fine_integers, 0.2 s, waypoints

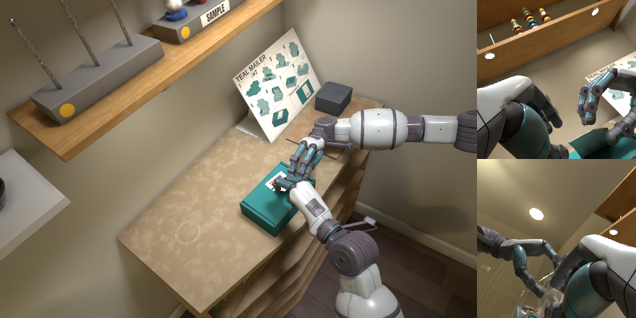R 716 -46 983, -22 90 -38, 2 40 92, 26, tips 21 35 153, 30 81 155, 6 82 154. L 699 36 1007, 75 -16 -64, -64 6 -77, 30, tips 21 -33 154, 29 -83 155, 6 -83 155. Base. Camera 381 412 1722, 54 -39 -74, -70 -70 -14
71604,-4570,98255,1571,-24568,-16207,2645,2109,3463,15317,3033,8142,15479,555,8154,15434,69891,3604,100683,-16185,18459,-9225,3028,2107,-3251,15365,2943,-8348,15476,619,-8290,15451,0,0,0

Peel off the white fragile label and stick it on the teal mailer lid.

71576,-4504,98256,1594,-24625,-16058,2627,2127,3462,15315,3030,8087,15504,554,8201,15500,70129,1799,99973,-16601,17122,-9786,3012,2122,-3301,15363,2941,-8297,15474,622,-8293,15447,12,-29,-1
